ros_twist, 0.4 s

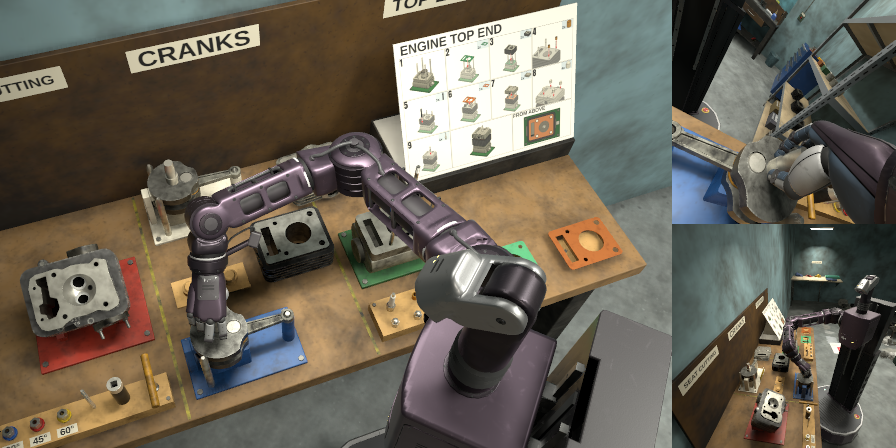R 458 -38 137, 2 8 -100, -48 88 6, 14, tips 17 30 103, 21 57 105, 1 55 103, -8 34 56, -18 33 50. Base. Camera 103 353 1210, 20 -52 -83, -91 -42 4

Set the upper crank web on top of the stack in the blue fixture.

twist: {linear: {x: 0.001, y: 0.000, z: -0.007}, angular: {x: 0.00, y: 0.00, z: 0.00}}
gripper: {position: 0.016}
thumb: {thumb_x: -0.003, thumb_y: -0.088, thumb_z: 0.051}
index: {index_x: 0.009, index_y: 0.054, index_z: 0.016}
middle: {middle_x: -0.008, middle_y: 0.045, middle_z: 0.022}
ring: {ring_x: 0.000, ring_y: 0.000, ring_z: 0.000}
little: {little_x: 0.000, little_y: 0.000, little_z: 0.000}
cmd_vel: {linear: {x: 0.000, y: 0.000}, angular: {z: 0.000}}
